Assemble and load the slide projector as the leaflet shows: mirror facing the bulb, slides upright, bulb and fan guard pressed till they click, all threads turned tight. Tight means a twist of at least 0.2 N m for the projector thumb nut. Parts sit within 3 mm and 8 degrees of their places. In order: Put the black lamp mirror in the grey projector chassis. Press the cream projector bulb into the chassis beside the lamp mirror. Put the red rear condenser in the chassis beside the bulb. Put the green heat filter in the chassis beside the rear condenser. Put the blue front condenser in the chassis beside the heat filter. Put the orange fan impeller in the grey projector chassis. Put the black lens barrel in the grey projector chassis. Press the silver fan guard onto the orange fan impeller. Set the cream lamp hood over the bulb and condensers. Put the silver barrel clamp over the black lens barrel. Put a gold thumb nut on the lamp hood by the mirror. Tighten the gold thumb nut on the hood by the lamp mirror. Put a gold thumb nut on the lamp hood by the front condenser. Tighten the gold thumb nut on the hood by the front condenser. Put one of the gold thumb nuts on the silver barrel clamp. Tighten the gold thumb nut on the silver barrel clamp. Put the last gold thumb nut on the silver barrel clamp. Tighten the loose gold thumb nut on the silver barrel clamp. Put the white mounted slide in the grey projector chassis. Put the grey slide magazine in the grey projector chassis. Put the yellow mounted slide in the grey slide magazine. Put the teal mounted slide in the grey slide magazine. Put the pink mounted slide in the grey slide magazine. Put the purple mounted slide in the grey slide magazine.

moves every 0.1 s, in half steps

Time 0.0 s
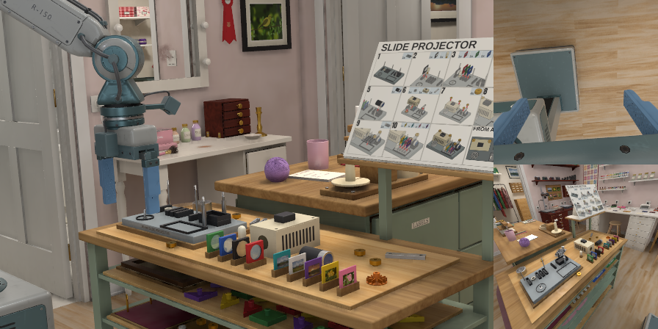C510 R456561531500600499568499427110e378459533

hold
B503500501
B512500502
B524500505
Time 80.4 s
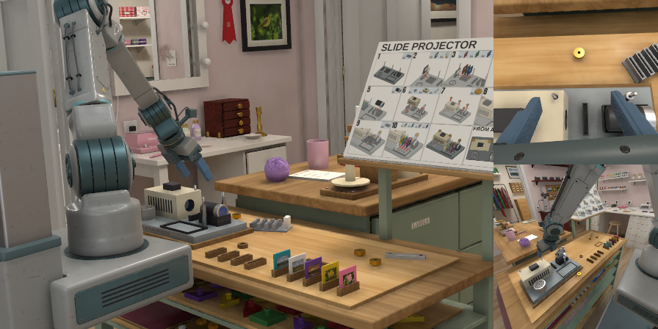C510 R470586731539582542573499432081e418477650

R601500420497490503513
R600498422499490502500
R596498424499490502510
R585500430499492502500
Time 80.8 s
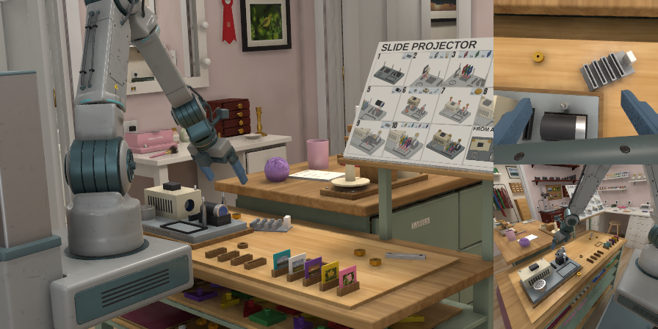C510 R491587715535583544578499438104e437471642

R580502436499492502500
R573506441499492502500
R576510441499492502500
R577516440499494502500
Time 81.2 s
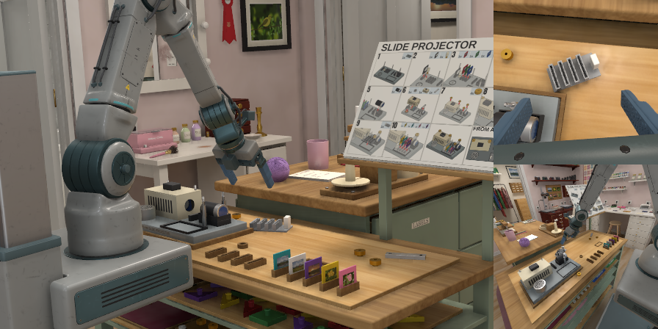C510 R506588702532584545582499443104e455470632

R580520436499494502503
R580522436499492502500
R583522436499492502500
R584524435499492502500
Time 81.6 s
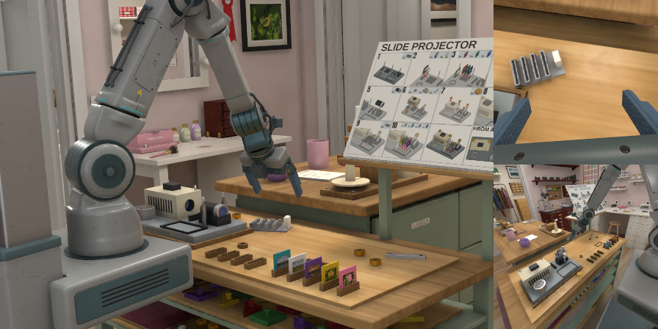C510 R523592689529585545585499447107e474473619

R585524433499492502500
R591526430499492502500
R597526425500492500500
R600528422500490500500
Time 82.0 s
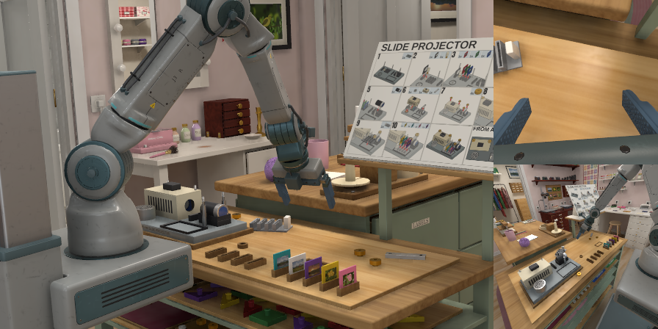C510 R541598675525585545588499453107e494484597

R602528419500490500500
R605528419499490502500
R604528420499490502500
R601530420499490502500
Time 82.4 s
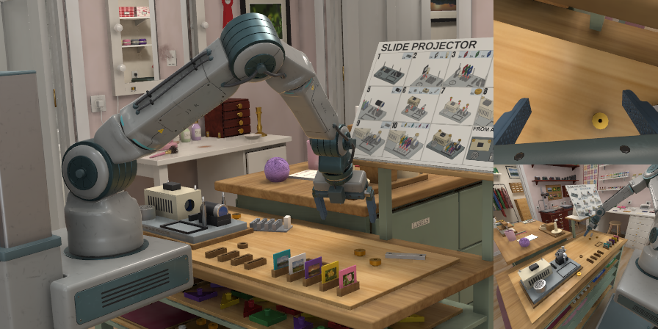C510 R562604658521586546591500459107e508505570

R601530420500490500500
R596530427498492499500
R585532433498492499500e520584464
R563530451498494499500e517566480
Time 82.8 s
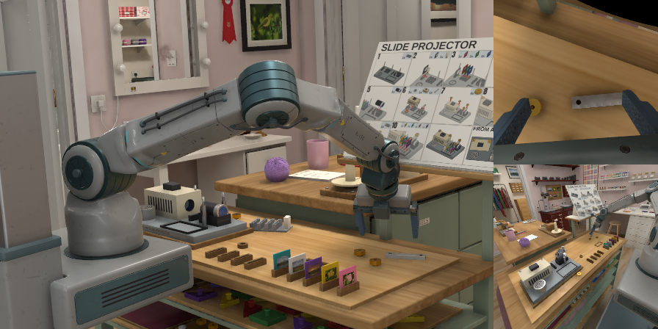C510 R581611643517587546594500465107e513524559

R539524470e511542491
R517514489e507522498
R505506497e503508500
R501500498500500500500
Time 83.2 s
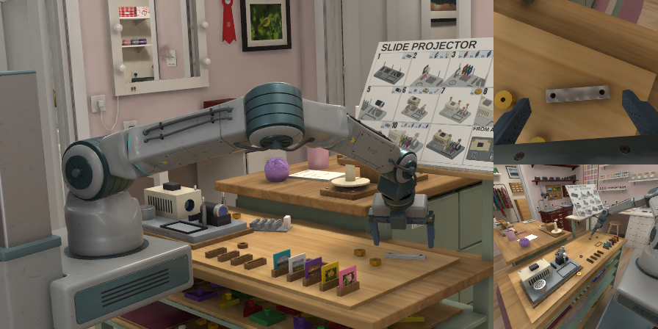C510 R586614639517587546594500467107e514530557

hold
R499500502
R502508504
R505522512
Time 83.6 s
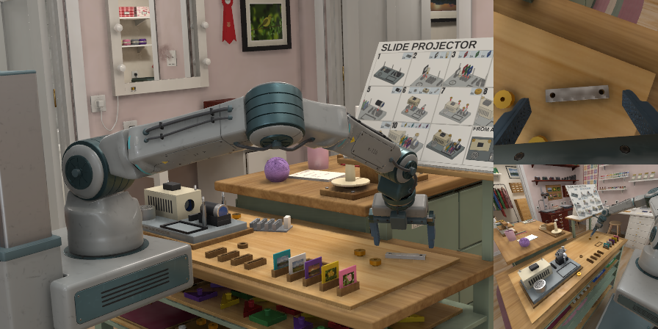C510 R586615639517587546594500467107e515531557

R506534518500502500500
R507536519
R506526515
R504514508
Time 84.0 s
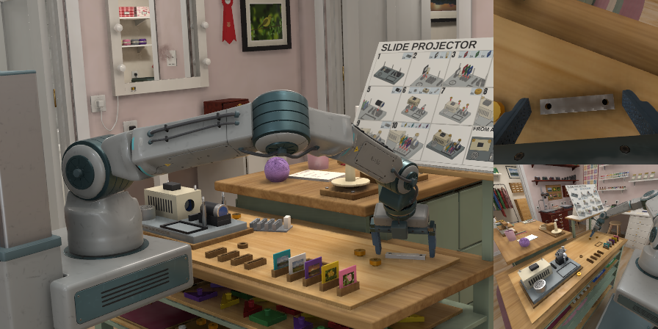C510 R588621642517587546594500466107e517534561

R500506503498500499460
R500500500498500499460
R500500500500500500460
R500500500500500500490
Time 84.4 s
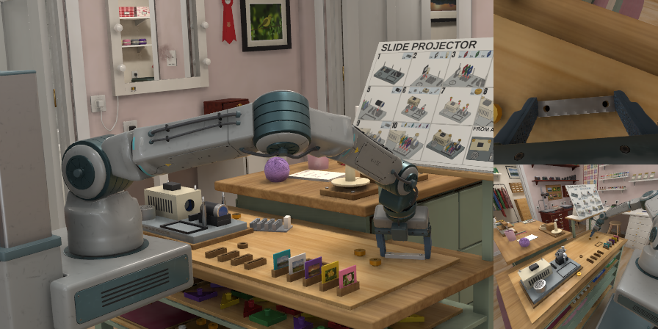C510 R588622643517587546594499466087e518534562

R500494500500500500490
R499484502500500500490
R485470508500496500500
R464460522500490500500
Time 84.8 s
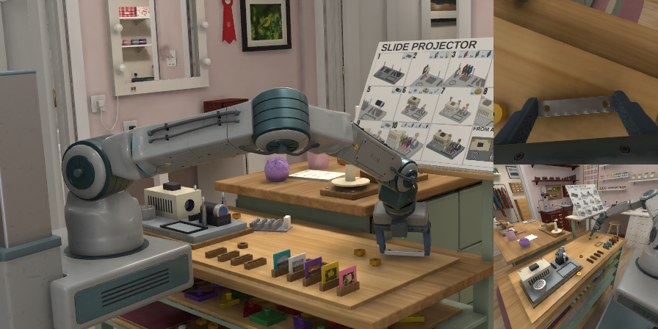C510 R587619643517587546594499467087e517532561

R437458541500482500500
R410464560500474500500e490466502
R393470572500470500500e494470508
R384474575499468502500
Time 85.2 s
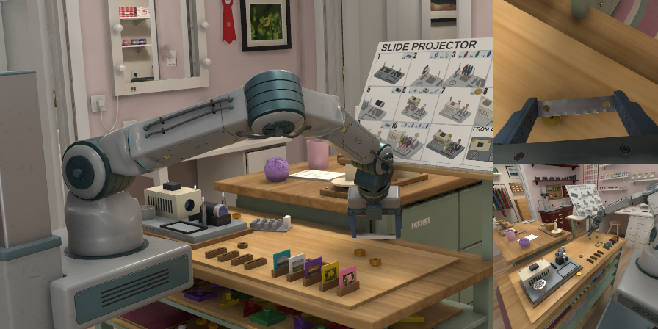C510 R570612654510587548598499482087e515525562

R383474577500466503500
R383474577502466501500
R384472575502468501500e500476531
R386472574500468500500e503480537
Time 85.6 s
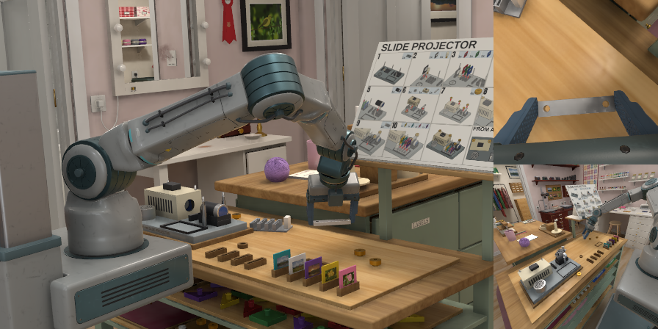C510 R547606670498587549600499505087e514518568

R386474574500466500500
R386474574500466500500
R383474574500468500500
R383474574499468502500e507490560
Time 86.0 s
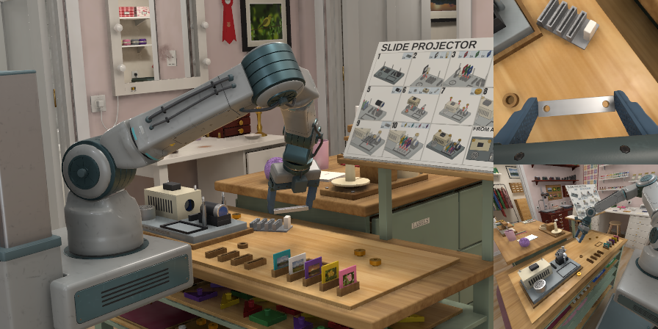C510 R523601685487587547596499528087e515513578

R384474572500468503500
R387474572502466501500
R387472572500466500500
R386472574500468500500
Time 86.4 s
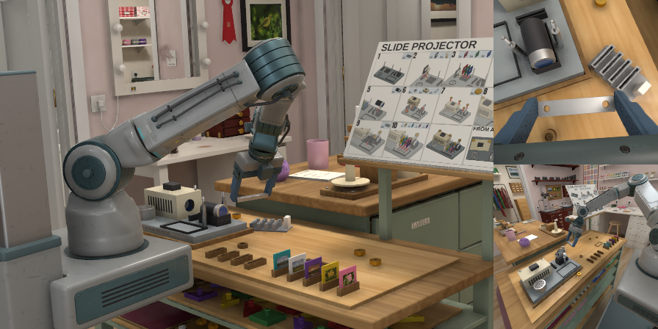C510 R500595700476587542587500550087e516512593

R392478569500470500500e500504584
R403484559502472501500
R426492545502478501500
R456502528500488500500
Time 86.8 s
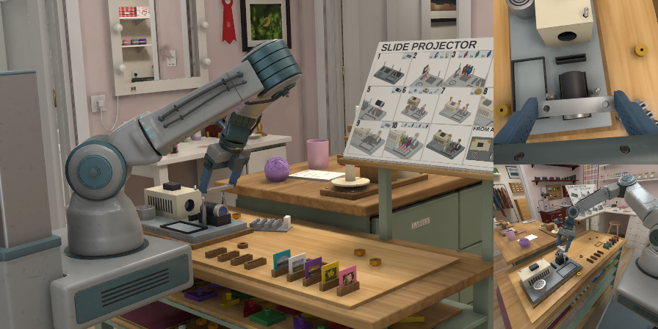C510 R480592713468587537575500566087e515513609

R481504513500494500500
R495504503
hold
hold
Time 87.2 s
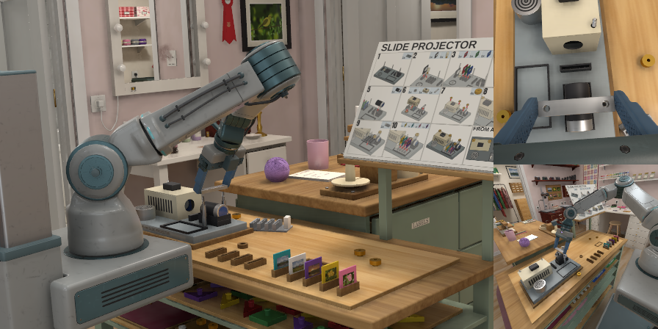C510 R477593715467587536574500568087e515514611

hold
R501502498
R503506500
R502510501498500499500
R502512501
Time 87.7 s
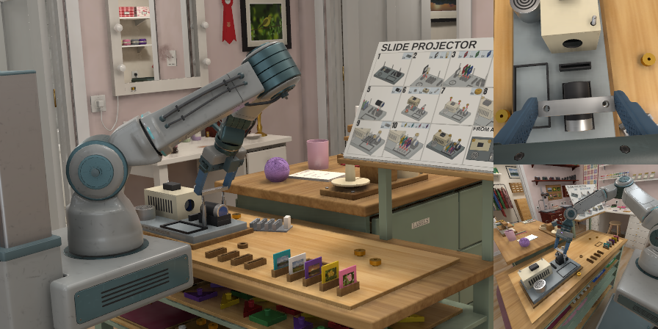C510 R478594714467587536574500568087e515514612

R500512500
R500510500
R500510500
R500512500
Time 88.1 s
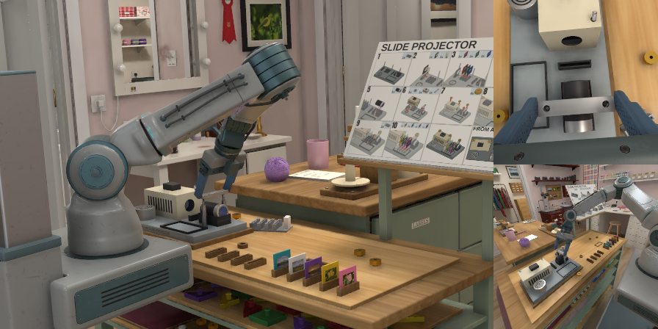C510 R478596715467588536574500568087e515514613

R498512499
R498512499
R500512500
R500512500
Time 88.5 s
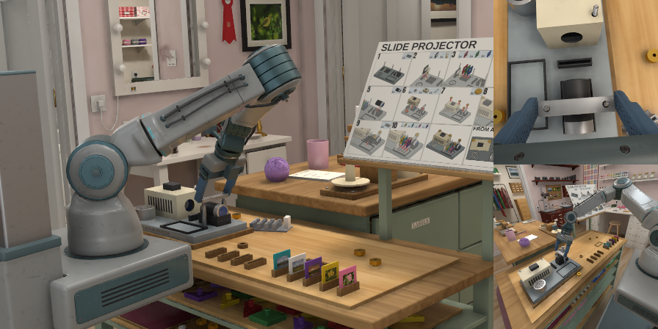C510 R478599714467588536574500568087e516515613

R500512500
R500508500
R500504500
hold
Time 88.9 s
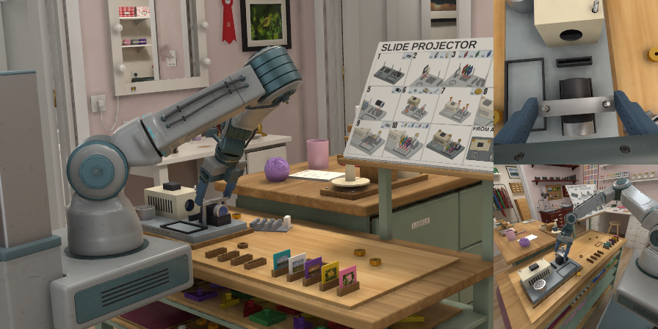C510 R478601715467588536574500568087e516516614

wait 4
R500502500
hold
hold
R500500500500500500511
R500498500
R500488500
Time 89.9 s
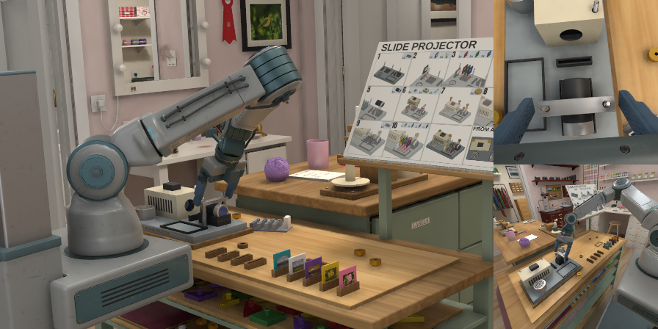C510 R478601714467587536574500568098e516516614

R498476499500498500494
R491456489497486497500e496490492
R480442478494470492473e494488495
R464444459489442483500e492488509
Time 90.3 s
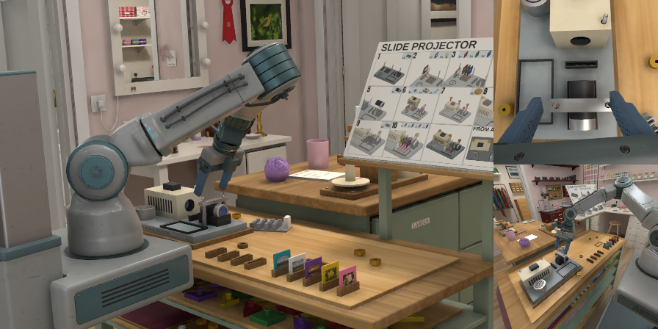C510 R476593712466589531566500575065e515514612

R448462443487416476481
R440500434487400468500
R439540430493392465500
R442574430498392465500e488510555
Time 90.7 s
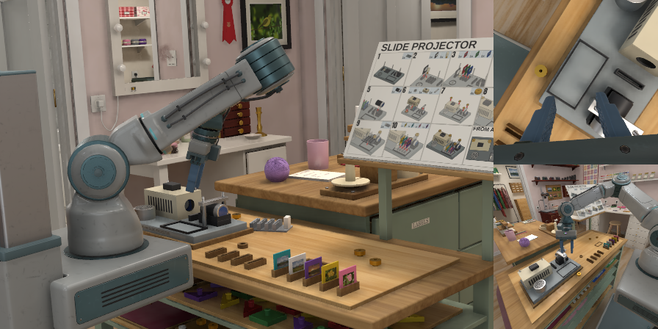C510 R465591700475597503507499600046e512512619

R445590435503394466500e489516556
R450592445507406470500e489516553
R456584455512420476500e488516548
R472562471510446485500
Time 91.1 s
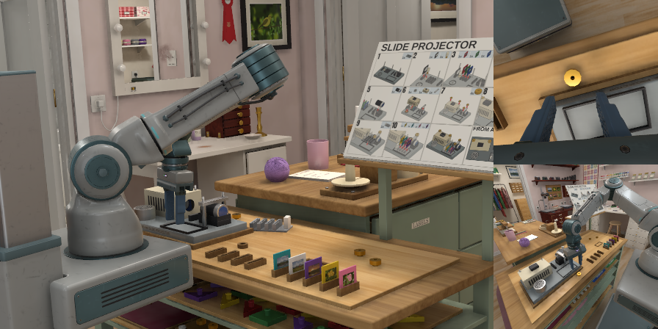C510 R454609689497600498443500582046e510515630

R484536484506472492500
R494516495503490497500
hold
R500500500
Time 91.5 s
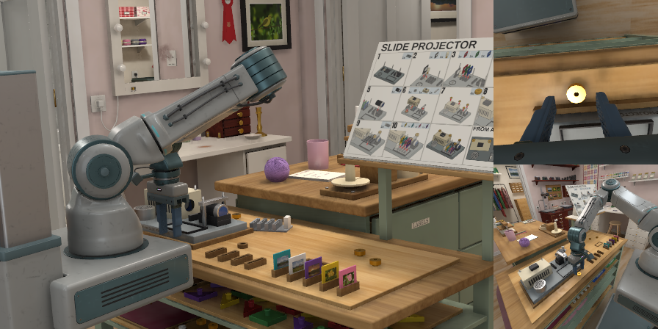C510 R452615687501600500432501573046e510516633

hold
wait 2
R502514501
R502528501
R500536503
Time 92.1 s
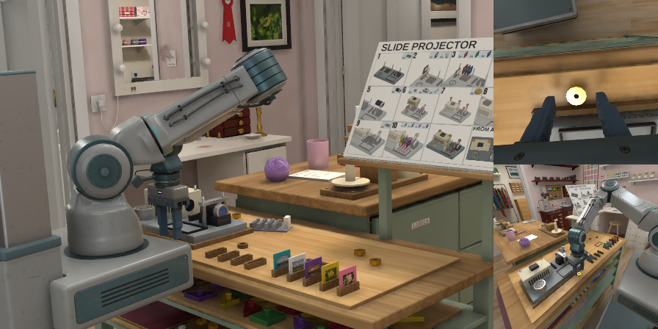C510 R452617687501600500432501574046e510518634

R499534502
R500524500
R500512500500500500460
R500504500500500500460e506512500
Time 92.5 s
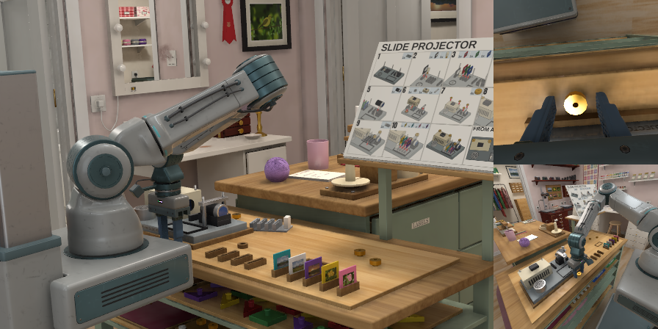C510 R452622687501600500432501574045e510520636

R500500500500500500460e505508497
R500500500500500500490e501502498
R500498500500500500490
R500488500500500500490
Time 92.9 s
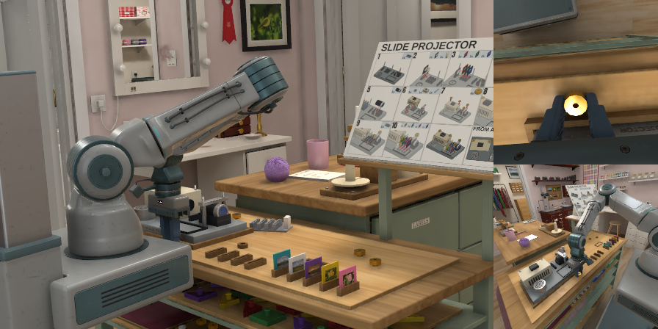C510 R452622687501600500432501574025e510521636

R500472506500498500500
R499448520500494500500
R496426539500490500500e486468498
R492410562500484500500e482472509
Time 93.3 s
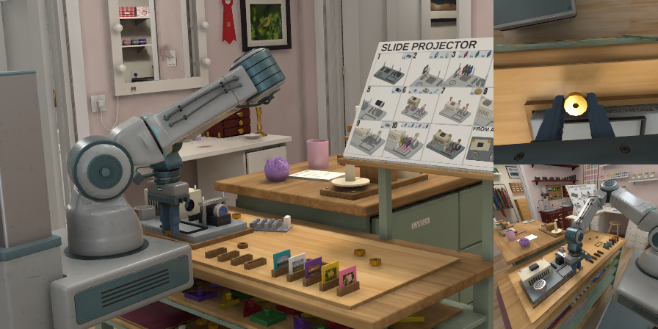C510 R452613691501600500430501571025e509516635

R491402579500478500500e478478523
R489402590500476500500e470482535
R488406595500474500500e465486544
R487424602500472500500e462502557
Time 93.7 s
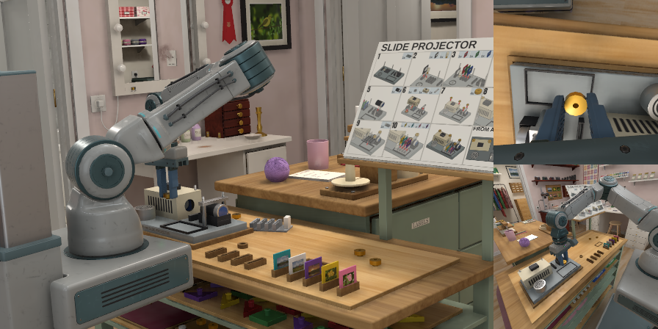C510 R450593708501600500419501559025e503512641

R487448612500470500500e458516572
R486476625500468500500e451534587
R484494633503466500500e441544594
R485508636503464500500e432552597
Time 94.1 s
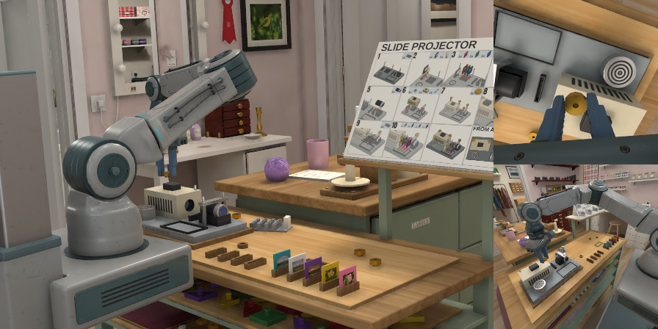C510 R447586733500600499408501539025e493518658

R486516635501464498500e420558595
R486522625501466498500
R488526610503472500500
R492524577504480498500
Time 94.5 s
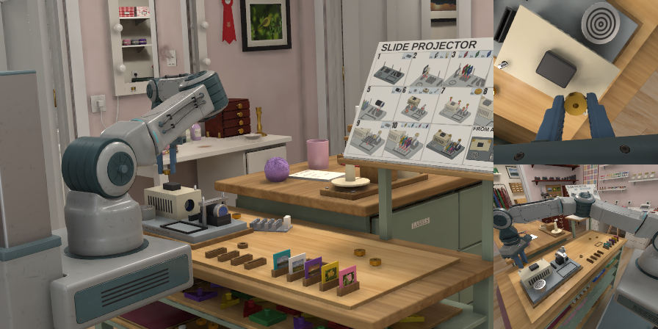C510 R444589758500600499401500516025e476529676

R498522543503488497500
R501512517
hold
hold
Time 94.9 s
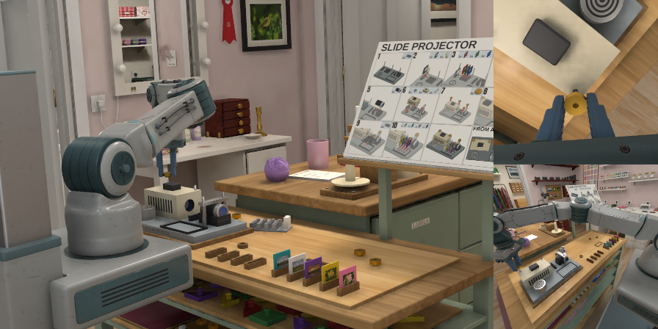C510 R444592764502600500401502511025e470533680

R500500500
R500502500
R500506500
R501510498
R501510498
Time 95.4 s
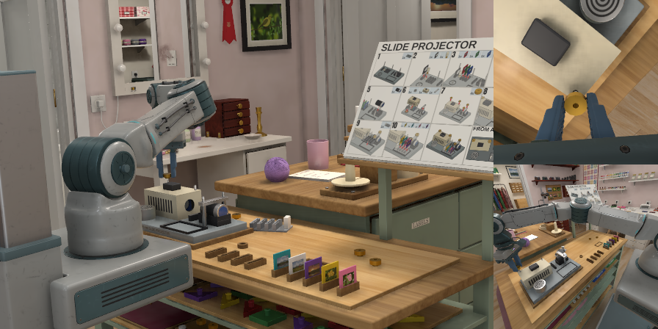C510 R444593764502600500401502511025e470533680

R501512498502500501500
R500512500
R500512500
R500512500
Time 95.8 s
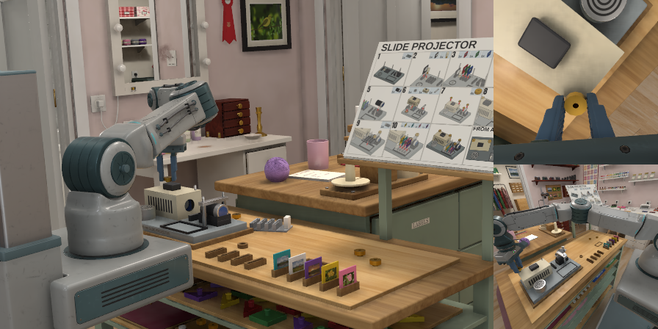C510 R444595764501600500401501511025e471534679

R500512500
hold
hold
R498504499500550500500e501500498
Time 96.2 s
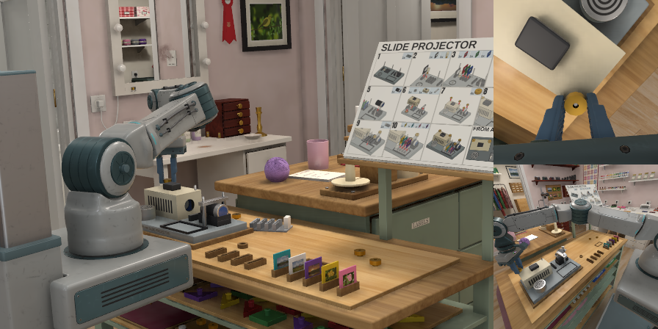C510 R444597764501600500401501511025e471534680

R498504499500600500500
R498504499500626500500e497492500
R498504499500628500500
R498504499499628502500
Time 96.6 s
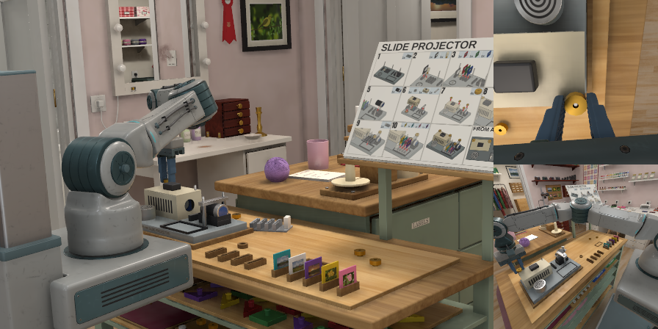C510 R444597764502600501437501577025e471533679

R498504499499628502500e494492500
R498502499500628500500
R498502499500628500500
R498502499500628500500e493488499
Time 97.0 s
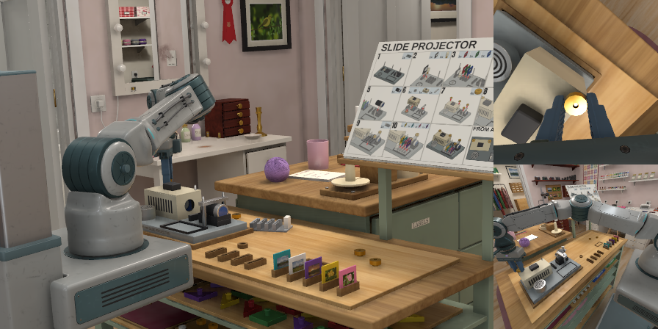C510 R444597763502600500521499598025e469530679

R497502500500626500500
R497502500500626500500
R497502500500628500500e489488501
R497502500500628500500
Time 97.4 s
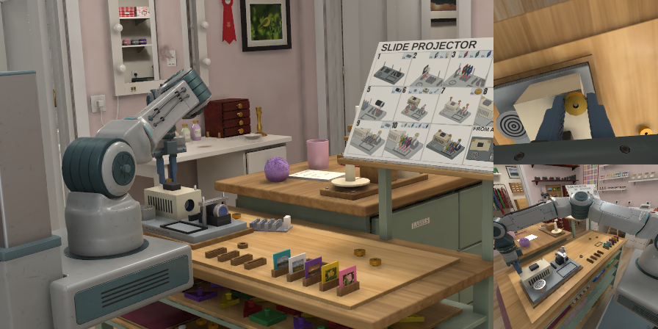C510 R444596763503600500590498544025e467527679

R497502500500626500500
R499502502500626500500e489490501
R499502502500626500500
R499502502500626500500
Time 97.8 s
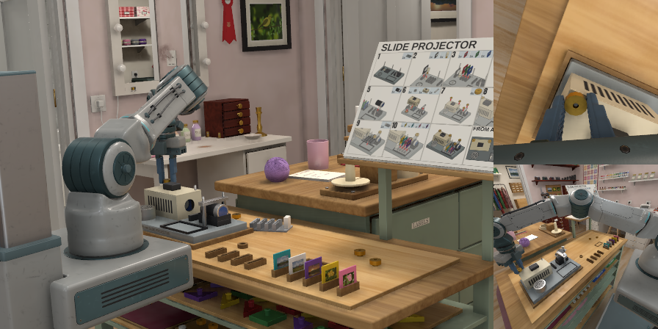C510 R444596763502600499591498458025e465525679

R499502502500628500500e488486498
R499502502500628500500
R499502502500626500500
R499502502500626500500e488488498
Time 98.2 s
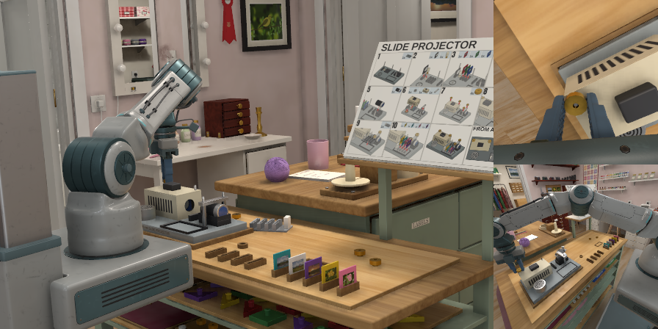C510 R444596764501600499524499403025e462521679

R499502502500626500500
R499500502500628500500
R500502500500612500510e488486498
R500502500500528500500
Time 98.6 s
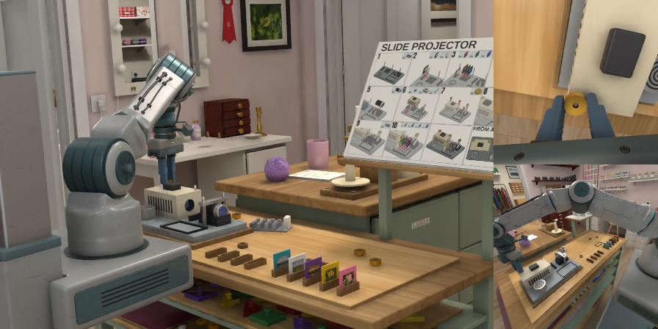C510 R444596764501600500441500419027e459518679

R500500500500434500500
R500498500500384500500e516516500
R500500500500374500500
R500500500500374500500
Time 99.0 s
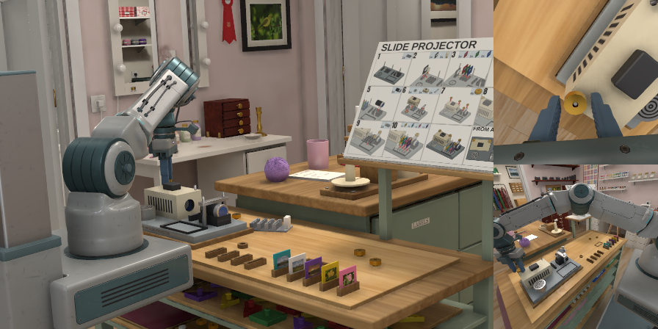C510 R443597764501600499500499400035e461521679

R500500500500372500500e514514499
R500500497500372500500
R503500500500374500500
R500500500500374500500e513518500
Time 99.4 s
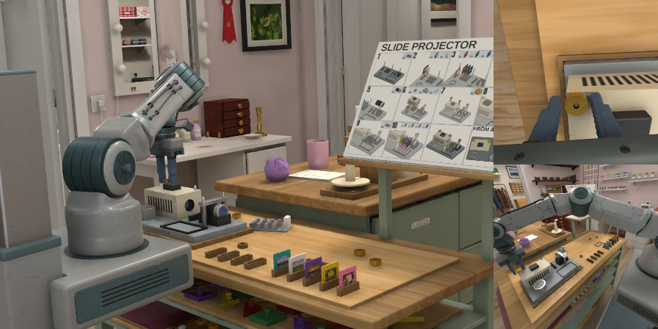C510 R443597764502600499578498437035e464523679

R498500499500374500500
R500500500500372500500
R501498498500372500500e513514500
R501500498500374500500
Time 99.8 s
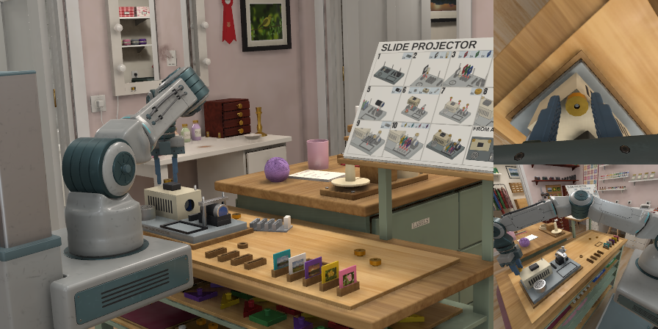C510 R443597763502600500597498522035e466526679

R500502500500374500500
R500500500500374500500e510516501
R500500500500374500500
R503500500500374500500
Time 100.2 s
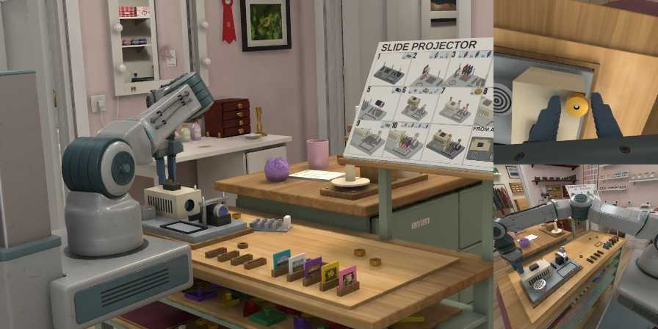C510 R443597763502600500544499590035e469530679

R500500500500372500500e508516499
R498500499500372500500
R500500500500374500500
R500498500500374500500e506514500
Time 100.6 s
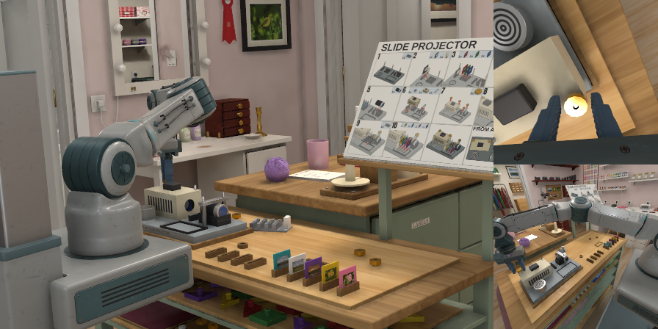C510 R444597763502600500457501590035e470532679

R500500500500374500500
R501502498500374500500
R500498500502382501500e506510500
R500498500502422501500
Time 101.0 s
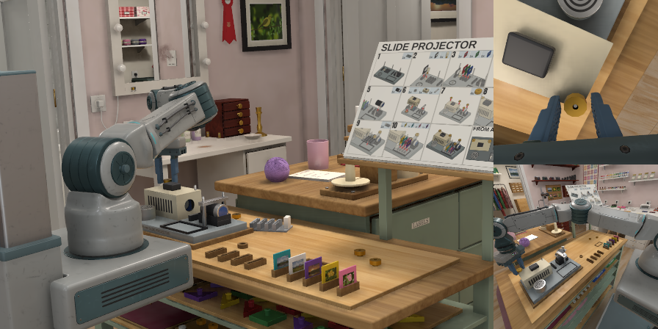C510 R443597763501600500403501525035e471535680

R502500501500468500500
hold
hold
R501502498500550500465
